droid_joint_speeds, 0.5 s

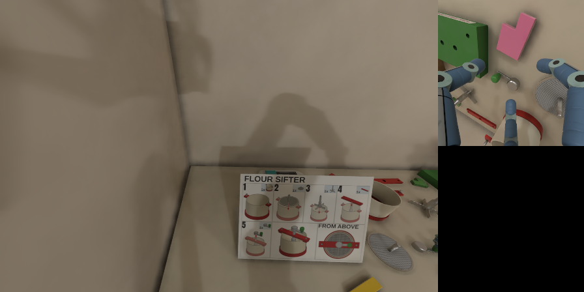R joints 62 17 114 2 19 -129, 209 -490 93, 8 -43 -90, 39 84 -37, 80, tips 0 -48 147, 41 24 147, -41 24 147. Torso joints 215. Base. Camera 63 210 628, 80 0 -60, 0 -100 0

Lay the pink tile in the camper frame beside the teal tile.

[0.10, 0.08, 0.02, -0.03, -0.09, 0.10, 0.44, 0.000, 0.000, 0.000, 0.000, 0.000, 0.000, 0.000, 0.000, 0.000, 0.000, 0.000, 0.000, 0.000]
